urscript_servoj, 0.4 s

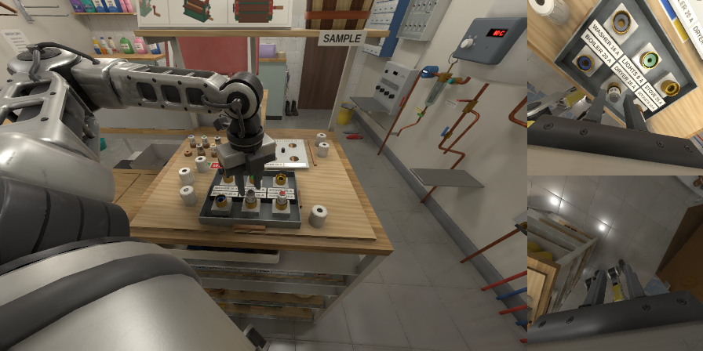R joints 92 62 -76 110 96 -104 63, 405 -276 145, 0 0 -100, -24 -97 0, 32. L joints 120 70 -115 132 -81 87 -53, 322 261 99, 1 1 -100, 93 -37 0, 32. Torso joints 407. Base. Head 38 41. Camera 106 51 398, 59 46 -66, 61 -79 0
servoj([1.6062, 1.0766, -1.3321, 1.9235, 1.6822, -1.8159, 1.1051]) # right
rq_move(181) # right
servoj([2.0912, 1.2276, -1.9995, 2.2989, -1.4088, 1.5104, -0.9232]) # left
rq_move(182) # left
set_torso([0.407])
set_base([0.000, 0.000, 0.0000])
set_head([0.6583, 0.7215])

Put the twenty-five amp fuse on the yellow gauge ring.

servoj([2.1457, 1.3649, -2.0285, 2.0937, -1.4261, 1.6074, -1.2460]) # left
rq_move(175) # left
set_base([0.000, 0.000, 0.0004])
